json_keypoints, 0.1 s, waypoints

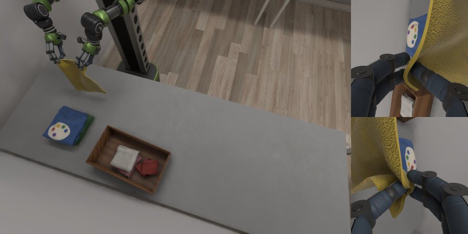R 487 -69 1076, 82 33 -47, 51 -7 85, 0, tips 0 -10 146, 12 5 147, -12 6 147. L 492 92 1088, 81 -34 -47, -50 -1 -86, 0, tips 0 9 146, 12 -8 148, -12 -7 147. Base. Camera 887 732 1835, -33 -9 -94, -28 96 1
{"right": {"points": [388.3, -109.0, 1131.5, 481.5, -68.4, 1067.0, 491.8, -69.8, 1084.1], "thumb": [0.0, -9.9, 146.2], "index": [11.5, 5.4, 147.4], "middle": [-11.5, 5.8, 147.4]}, "left": {"points": [394.4, 132.7, 1144.7, 487.1, 91.7, 1079.6, 497.1, 91.8, 1096.9], "thumb": [0.0, 8.9, 146.2], "index": [11.5, -8.2, 147.9], "middle": [-11.5, -6.9, 147.5]}, "base": [0.0, 0.0, 0.000]}

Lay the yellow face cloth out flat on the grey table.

{"right": {"points": [386.8, -103.5, 1114.6, 481.1, -62.0, 1052.1, 491.6, -65.8, 1068.7], "thumb": [0.0, 9.4, 137.1], "index": [11.5, -8.2, 140.9], "middle": [-11.5, -10.0, 140.2]}, "left": {"points": [401.8, 133.5, 1150.0, 494.5, 92.6, 1085.0, 504.6, 92.7, 1102.2], "thumb": [0.0, -10.2, 136.8], "index": [11.5, 8.5, 140.0], "middle": [-11.5, 7.2, 141.3]}, "base": [0.2, 0.0, 0.000]}
